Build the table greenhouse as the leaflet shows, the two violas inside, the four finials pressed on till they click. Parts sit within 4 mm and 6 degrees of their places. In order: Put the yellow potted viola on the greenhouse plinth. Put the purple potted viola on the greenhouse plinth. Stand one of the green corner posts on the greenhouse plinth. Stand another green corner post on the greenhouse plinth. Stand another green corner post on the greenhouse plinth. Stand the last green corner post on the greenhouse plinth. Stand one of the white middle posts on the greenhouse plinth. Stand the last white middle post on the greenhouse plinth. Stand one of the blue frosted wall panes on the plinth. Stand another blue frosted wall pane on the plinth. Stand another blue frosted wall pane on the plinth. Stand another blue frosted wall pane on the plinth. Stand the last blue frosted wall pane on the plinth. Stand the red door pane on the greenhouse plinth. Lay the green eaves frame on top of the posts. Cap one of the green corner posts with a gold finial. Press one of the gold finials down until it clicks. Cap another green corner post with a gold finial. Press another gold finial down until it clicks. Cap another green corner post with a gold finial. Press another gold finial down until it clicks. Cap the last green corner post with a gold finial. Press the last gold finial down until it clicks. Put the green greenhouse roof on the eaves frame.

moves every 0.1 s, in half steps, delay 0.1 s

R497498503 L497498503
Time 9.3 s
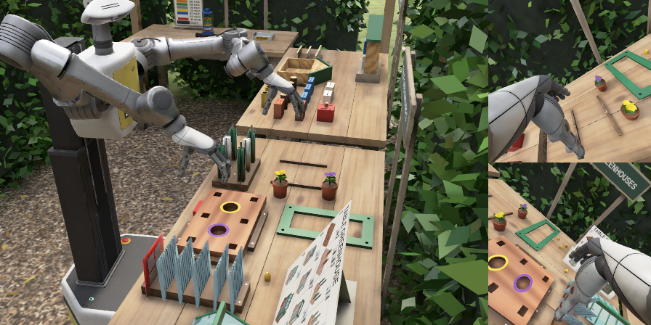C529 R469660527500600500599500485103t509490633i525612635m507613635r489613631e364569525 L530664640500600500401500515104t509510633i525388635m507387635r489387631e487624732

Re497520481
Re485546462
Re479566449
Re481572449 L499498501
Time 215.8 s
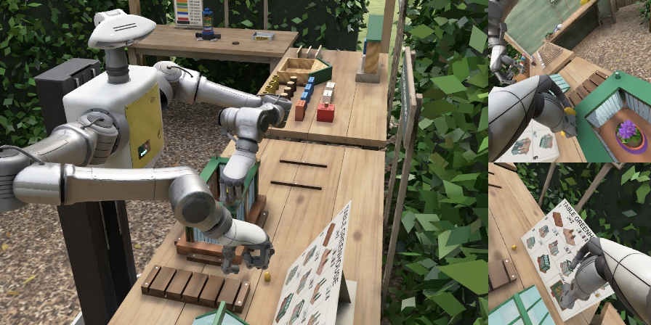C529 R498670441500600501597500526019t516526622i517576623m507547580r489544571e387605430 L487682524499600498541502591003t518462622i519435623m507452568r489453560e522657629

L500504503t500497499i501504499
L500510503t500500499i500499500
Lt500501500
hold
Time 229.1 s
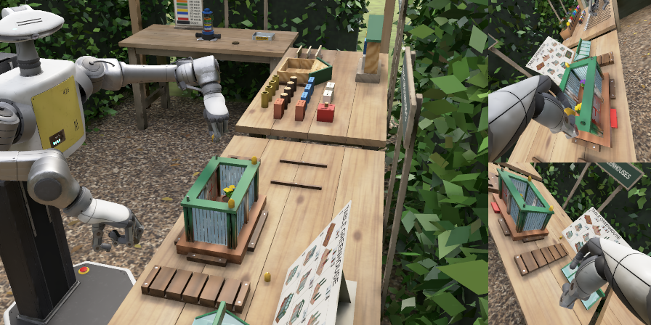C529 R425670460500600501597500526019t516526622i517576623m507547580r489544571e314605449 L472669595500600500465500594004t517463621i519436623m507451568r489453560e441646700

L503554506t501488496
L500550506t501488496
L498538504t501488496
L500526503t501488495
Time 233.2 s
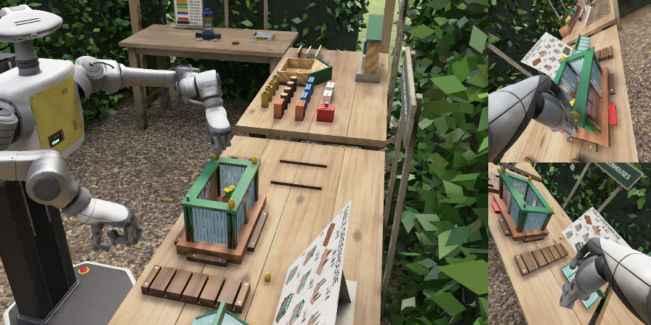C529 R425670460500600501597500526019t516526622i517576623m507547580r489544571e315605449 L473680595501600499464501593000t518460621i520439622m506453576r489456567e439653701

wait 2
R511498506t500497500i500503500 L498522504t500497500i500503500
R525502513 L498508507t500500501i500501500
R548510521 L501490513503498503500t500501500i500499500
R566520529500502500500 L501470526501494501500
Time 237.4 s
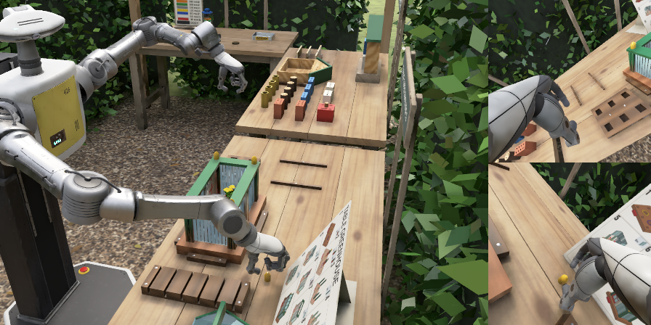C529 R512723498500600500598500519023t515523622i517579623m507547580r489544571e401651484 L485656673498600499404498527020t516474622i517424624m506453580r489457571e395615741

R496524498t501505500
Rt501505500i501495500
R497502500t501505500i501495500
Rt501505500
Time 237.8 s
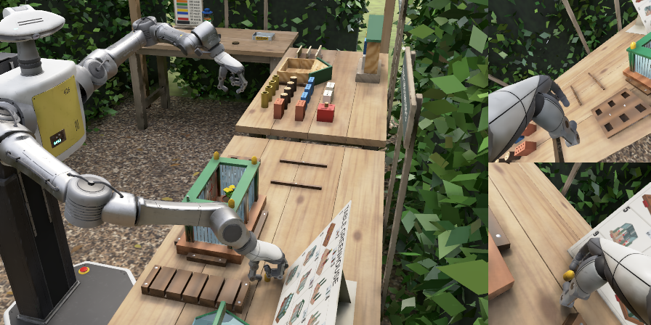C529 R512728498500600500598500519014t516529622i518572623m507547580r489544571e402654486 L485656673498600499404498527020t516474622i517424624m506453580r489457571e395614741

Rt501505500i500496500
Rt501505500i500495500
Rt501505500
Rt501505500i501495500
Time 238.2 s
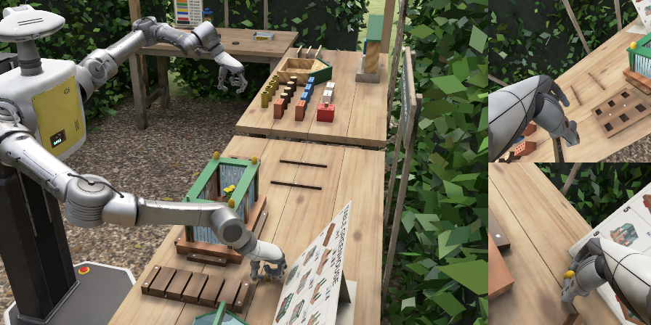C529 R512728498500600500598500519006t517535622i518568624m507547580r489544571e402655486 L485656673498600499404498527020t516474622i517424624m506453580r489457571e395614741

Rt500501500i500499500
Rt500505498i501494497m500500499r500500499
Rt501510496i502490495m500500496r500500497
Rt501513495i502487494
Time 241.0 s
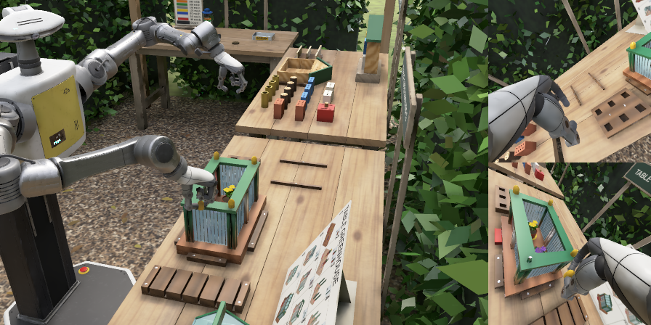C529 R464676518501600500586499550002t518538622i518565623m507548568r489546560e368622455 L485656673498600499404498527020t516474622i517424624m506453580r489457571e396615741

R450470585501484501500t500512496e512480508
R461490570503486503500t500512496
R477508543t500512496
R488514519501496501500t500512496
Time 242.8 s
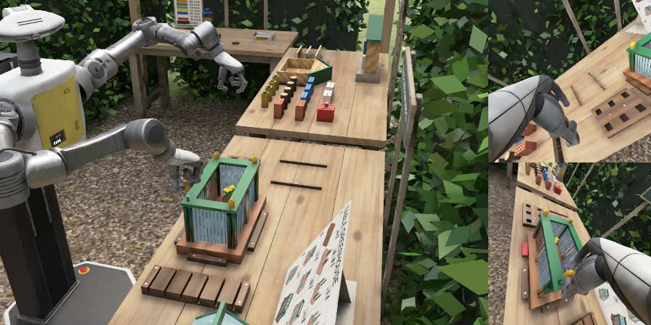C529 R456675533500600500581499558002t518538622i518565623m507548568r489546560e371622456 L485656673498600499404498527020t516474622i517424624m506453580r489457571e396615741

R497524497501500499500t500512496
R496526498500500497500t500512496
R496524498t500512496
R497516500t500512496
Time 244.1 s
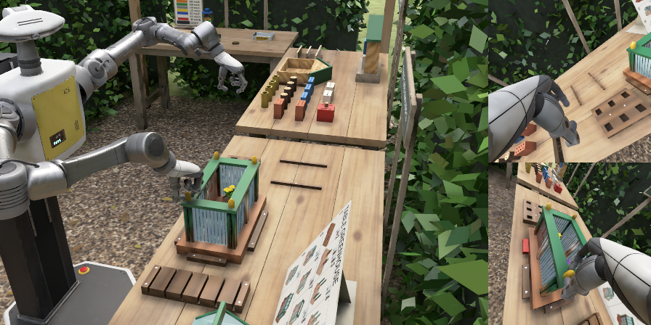C529 R456684532502600502581497558005t517536622i519567624m507548568r489546560e370627455 L485656673498600499404498527020t516474622i517424624m506453580r489457571e396615741

Ri500501500
R497496500t500497500i500503500
R497492500t499496500i499504500
R497486500m500500501
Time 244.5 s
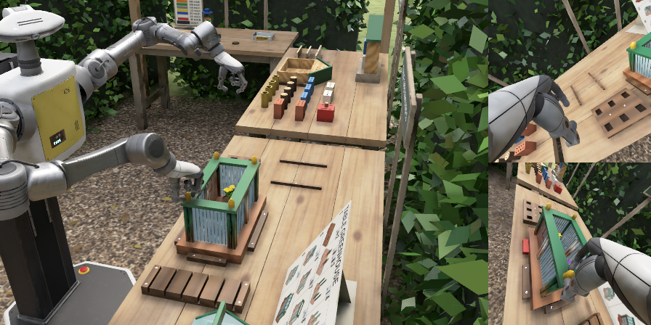C529 R456684532502600502581497558008t517534622i518569624m507548568r489546560e370627455 L485656673498600499404498527020t516474622i517424624m506453580r489457571e396615741

R499474501499500501500i500501500m500499506r500498505
R498466504497500503500t500502500i500498500m500499512r500497511
R497472503497500503500t501505500i501495500
R499486501
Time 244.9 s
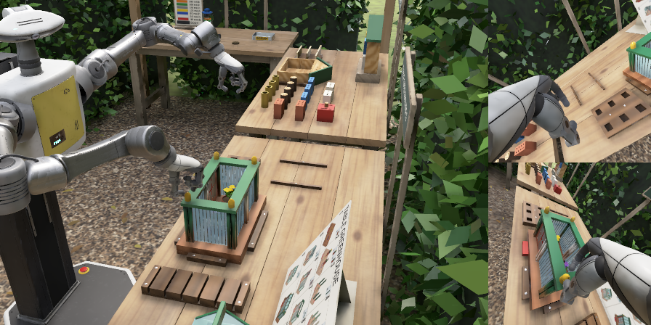C529 R456679533501600501581499558009t517533622i518570624m507547577r489543568e371625456 L485656673498600499404498527020t516474622i517424624m506453580r489457571e396615741

Rt501505500i501495500
Rt501505500i500495500
R496502498i500495500
R496504498t501505500i500495500
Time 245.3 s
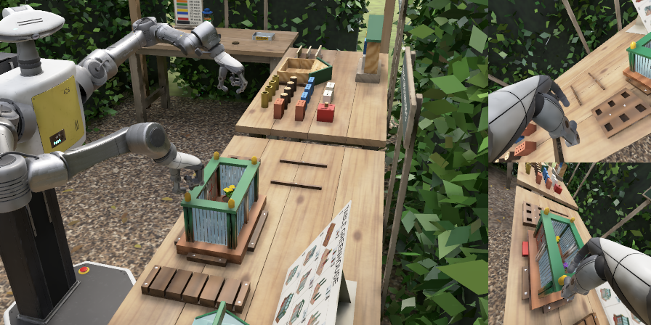C529 R456678533500600501581500558000t518540622i519563624m507547580r489543571e371623456 L485656673498600499404498527020t516474622i517424624m506453580r489457571e396615741

R497506500t501504500i501495500
R499508499t501504500i501495500
R499516499t501504500i501495500
R496522498t500503499i500497498
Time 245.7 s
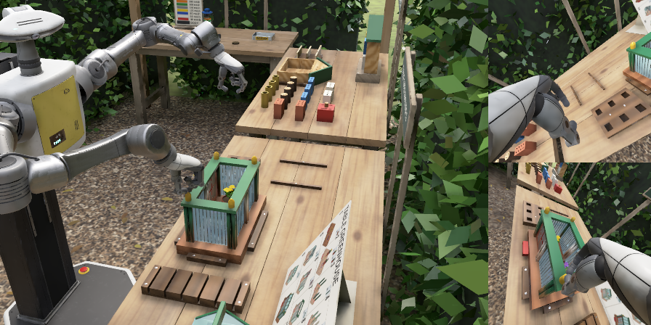C529 R456679533500600501581499558000t518543622i520559624m507547580r489543571e371624456 L484656673498600499404498527020t516474622i517424624m506453580r489457571e396615741

R496528498t500505498i500496497m500500498r500500498
R497532497m500500497r500500497
R499530496m500500496
Rt500505500r500501498
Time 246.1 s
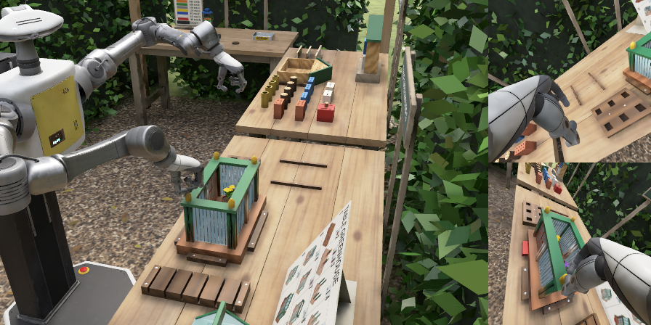C529 R456680533502600501581498558000t518542620i519560622m507547577r489543568e371625456 L484656673498600499404498527020t516474622i517424624m506453580r489457571e396615741

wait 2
R496514498t500503500i500498500
R496500496t500500501i500499500r500499501
R498488486500502503500t500499500i500501500
R500478470499506501500
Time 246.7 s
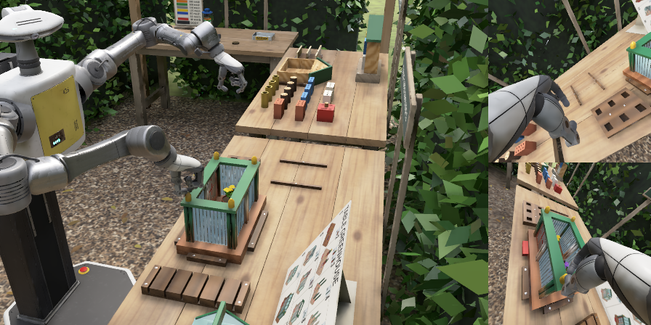C529 R456680533500600501581499558000t518542620i519560622m507547576r489544567e371625456 L485656673498600499404498527020t516474622i517424624m506453580r489457571e396615741

R506478441500514500500t500497500i500503500m500500501
R510488413500522500500t499492501i499508501m500500502r500500501e465484485
R516500392500526500500t498489501i498511501r500500502e461490484
R519504383500526500500t498488501i498511501m499500502r500500502e463492485
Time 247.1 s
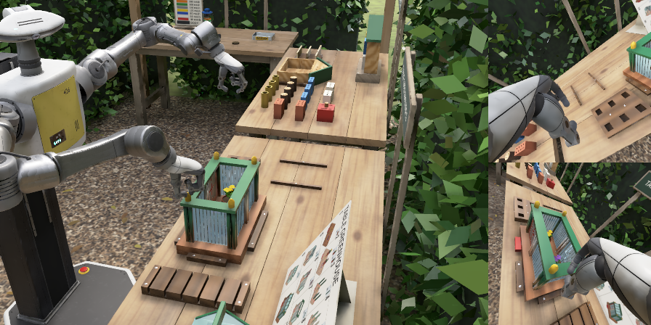C529 R458677522500600501586500551000t518539621i519563622m507547577r489543568e366622454 L484656673498600499404498527020t516474622i517424624m506453580r489457571e396615741

R519508383500526500500m499500502r500500502
R519508383500528500500
R517510385499528501500i500501500
R517512385497528500500i500501500m500500501
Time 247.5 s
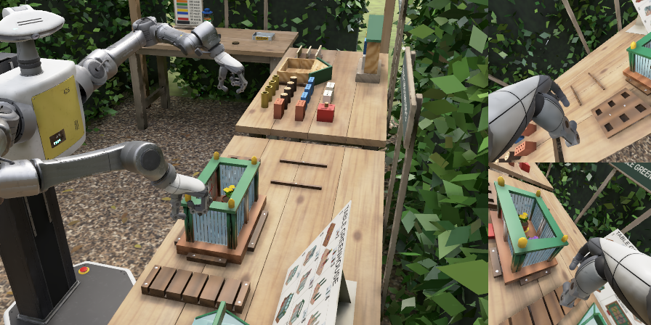C529 R462678499499600501594500534017t516527622i517574623m506547579r489543571e359621451 L485656673498600499404498527020t516474622i517424624m506453580r489457571e396615741

R517514385497526500500
R517516385499526499500
R519516386500526500500e503508500
R519518386500528500500e511506503
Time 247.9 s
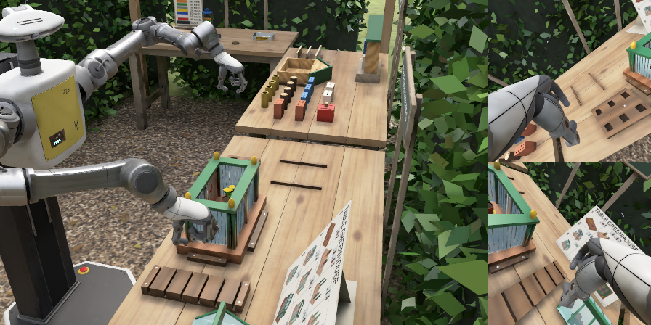C529 R467681475499600501599501516018t516527622i517575623m506547580r489543571e356623450 L485656673498600499404498527020t516474622i517424624m506453580r489457571e396615741

R519520386497528500500
R517524388497528500500
R519526389497526500500
R518532392497526500500
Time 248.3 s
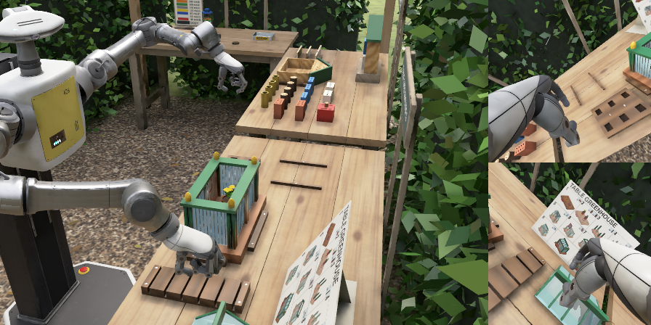C529 R472686449498600502600502494018t516527622i517575623m506547580r489543571e359626451 L485656673498600499404498527020t516474622i517424624m506453580r489457571e396615741

R516538402497524500500
R514542417499520499500
R508538447499514499500
R506530473
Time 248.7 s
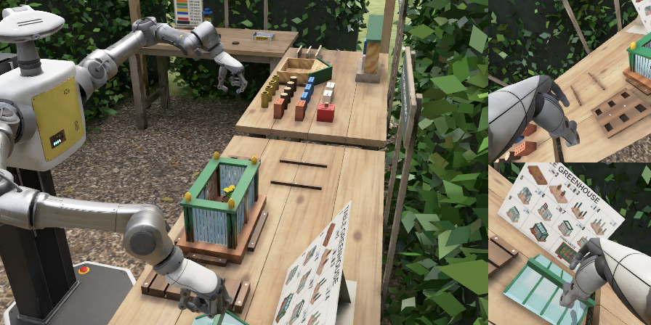C529 R475693431498600502598502480018t516527622i517575623m506547580r489543571e365631453 L485656673498600500404498527020t516474622i517424624m506453580r489457571e396615741

R502516493
R500504500497500500500
hold
hold
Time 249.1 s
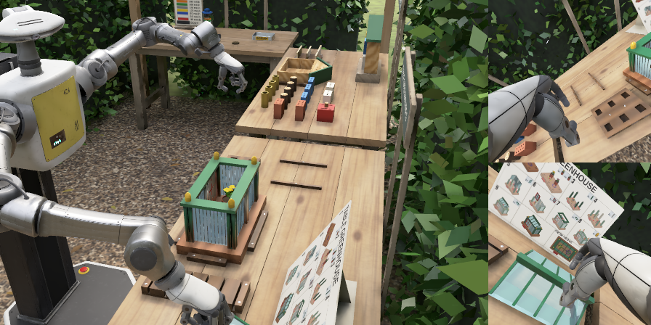C529 R476697427498600501597502477018t516527622i517575623m506547580r489543571e367633454 L484656673498600500404498527020t516474622i517424624m506453580r489457571e396615741

hold
hold
R498498504
hold
hold
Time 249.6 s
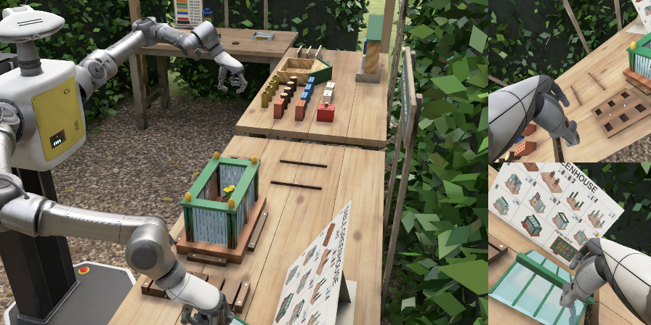C529 R476698428498600501597502477018t516527622i517575623m506547580r489543571e367633454 L485656673498600500404498527020t516474622i517424624m506453580r489457571e396615741

R497498503
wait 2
R499506501
R501516501500500497500e510506505
R503534503
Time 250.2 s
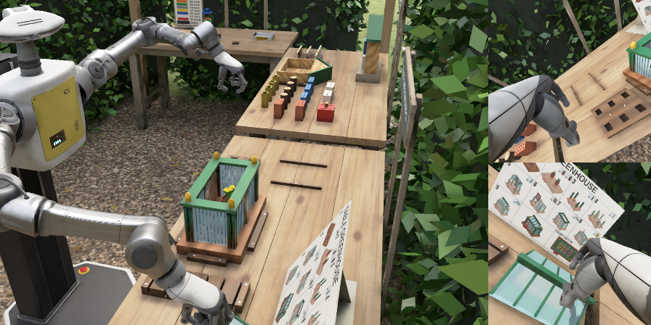C529 R476698428499600501597502477018t516527622i517575623m506547580r489543571e367634454 L484656673498600500404498527020t516474622i517424624m506453580r489457571e396615741

R504548502497500497500
R501554501
R500544500t500501500i500498500
R497532500t501504500i501495500
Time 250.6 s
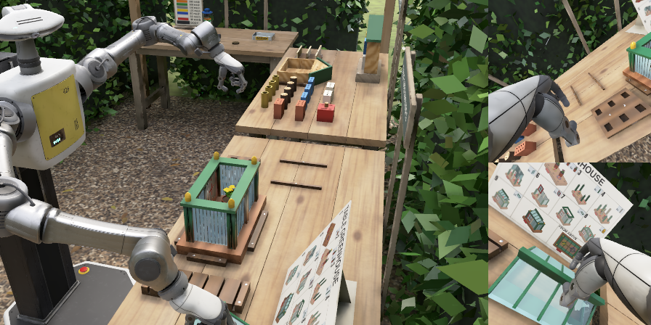C529 R477707428500600500597500477018t516527622i517575623m506547580r489543571e368637455 L485656673498600499404498527020t516474622i517424624m506453580r489457571e396614741

R496520501
R497510503t500504500i500495500
Rt501504500i500495500
Ri500495500
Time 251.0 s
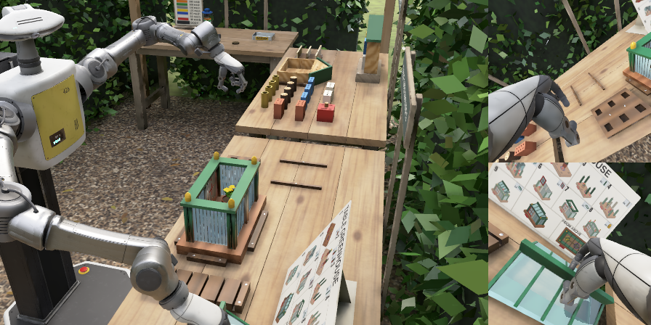C529 R477712428500600500597500477012t516531622i518570624m506547580r489543571e368640455 L484656673498600499404498527020t516474622i517424624m506453580r489457571e395614741

Rt501504501i501495500
Rt501504501i501495500
Rt501504500i501495500
Rt501505500i500495500
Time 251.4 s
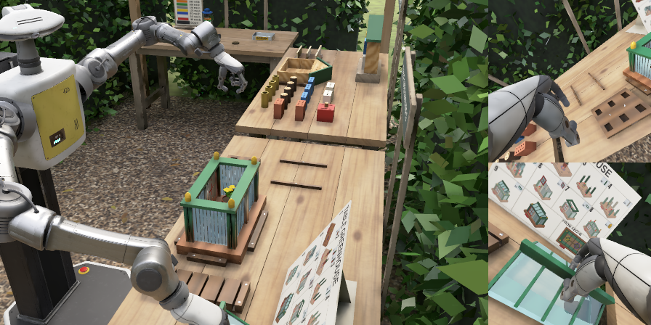C529 R477712428500600500597500477004t517535622i519565624m506547580r489543571e369641455 L485656673498600500404498527020t516474622i517424624m506453580r489457571e396614741

Rt501505500i499500500
Rt500502499i500497498
Rt500505498i501493497m500500498r500500499
Rt500508496i502488494m500500496r500500497
Rt501510496i502488494
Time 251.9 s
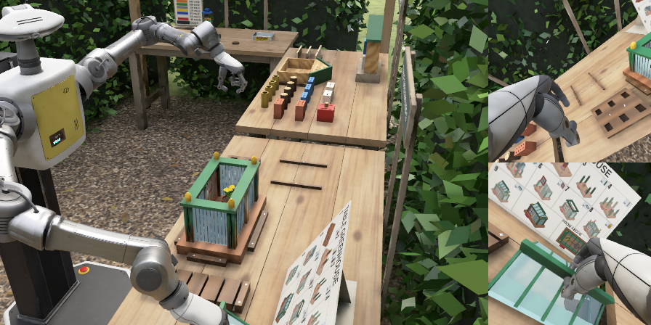C529 R477712428500600500597500477000t518538622i519563624m507547580r489543571e369641455 L485656673498600500404498527020t516474622i517424624m506453580r489457571e396614741

R499494501t501511496m500500497r500500497
R499484501t501511496m500500497r500500497
R499468501t501511496m500500497r500500497
R496442504t501511496m500500497r500501497
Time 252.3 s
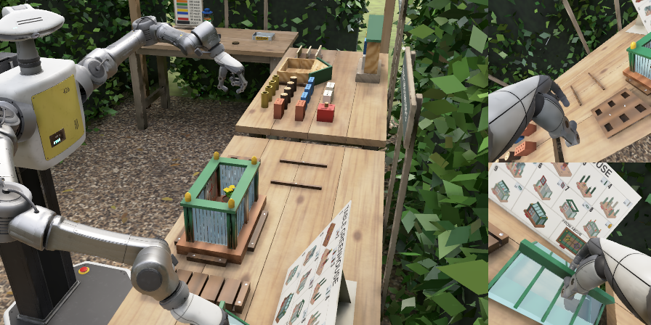C529 R477711428500600500597500477000t518539622i519561623m507547574r489543566e368639455 L485656673498600500404498527020t516474622i517424624m506453580r489457571e395614741

R494418511t501511496m500500497r500501497
R490402525t500511496m500500497r500501497e485446489
R488398543t500511496m500500497r500501497
R484402560t500511496m500501497
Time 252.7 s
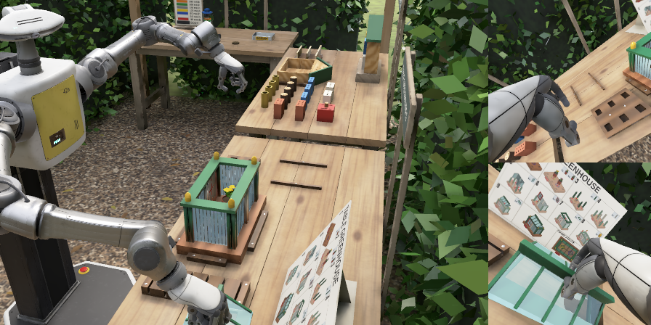C529 R476698430500600500597500477000t518539622i519561623m507547571r489544563e365633453 L485656673498600500404498527020t516474622i517424624m506453580r489457571e395614741

R481408571t500511496r500501498
R479420581t500511496r500502499
R478428589t500511496m500501499
R478436595503502500500t500511496
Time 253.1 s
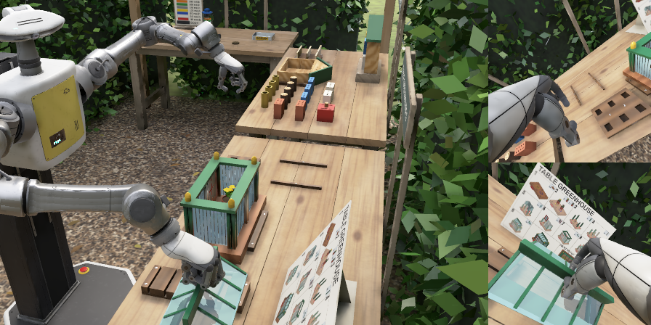C529 R472678446501600499597499477000t518539622i519561624m507548568r489547560e357621450 L485656673498600500404498527020t516474622i517424624m506453580r489457571e396614741

R479442599t500511496e490470501
R480446604t500511496i502490495
R482450605t500511496
R484456608t500511496
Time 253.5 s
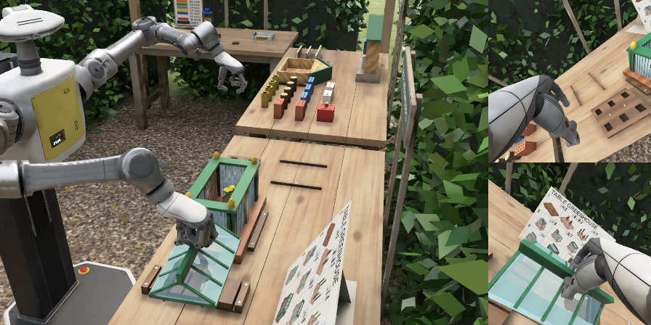C529 R469669463501600500597499475000t518539622i519562624m507549567r489547560e355617450 L485656673498600500404498527020t516474622i517424624m506453580r489457571e396615741

R489460610t500511496
R494464610t500511496
R497466610501500501500t500511496e548484521
R500470610t500511496e555484526
